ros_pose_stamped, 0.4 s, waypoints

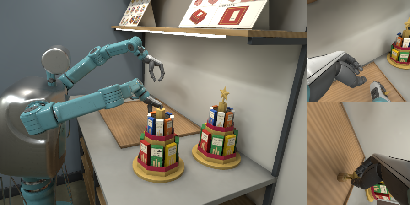R 659 -28 85, 8 -42 -91, 98 19 0, 9, tips 15 31 125, 21 54 126, 4 55 126. L 668 31 302, 9 -34 -94, -97 -23 0, 18, tips 16 -30 124, 21 -63 125, 4 -63 126. Base. Camera 379 -1129 568, 22 92 -32, 98 -22 3
right_pose: {position: {x: 0.6590, y: -0.0281, z: 0.0845}, orientation: {x: 0.621, y: 0.753, z: -0.140, w: 0.166}}
right_gripper: {position: 0.0089}
right_thumb: {thumb_x: 0.0150, thumb_y: 0.0307, thumb_z: 0.1249}
right_index: {index_x: 0.0212, index_y: 0.0544, index_z: 0.1263}
right_middle: {middle_x: 0.0041, middle_y: 0.0548, middle_z: 0.1256}
left_pose: {position: {x: 0.6683, y: 0.0308, z: 0.3024}, orientation: {x: 0.772, y: -0.609, z: 0.143, w: 0.110}}
left_gripper: {position: 0.0184}
left_thumb: {thumb_x: 0.0156, thumb_y: -0.0299, thumb_z: 0.1244}
left_index: {index_x: 0.0211, index_y: -0.0632, index_z: 0.1255}
left_middle: {middle_x: 0.0041, middle_y: -0.0634, middle_z: 0.1255}
base: {forward: 0.0000, left: 0.0000, turn_left: 0.000}

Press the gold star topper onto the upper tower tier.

right_pose: {position: {x: 0.6589, y: -0.0311, z: 0.1055}, orientation: {x: 0.621, y: 0.753, z: -0.140, w: 0.166}}
right_gripper: {position: 0.0000}
right_thumb: {thumb_x: 0.0160, thumb_y: 0.0429, thumb_z: 0.1220}
right_index: {index_x: 0.0212, index_y: 0.0518, index_z: 0.1243}
right_middle: {middle_x: 0.0041, middle_y: 0.0512, middle_z: 0.1242}
left_thumb: {thumb_x: 0.0161, thumb_y: -0.0295, thumb_z: 0.1244}
left_index: {index_x: 0.0212, index_y: -0.0633, index_z: 0.1251}
left_middle: {middle_x: 0.0041, middle_y: -0.0641, middle_z: 0.1252}
base: {forward: 0.0000, left: -0.0001, turn_left: 0.000}
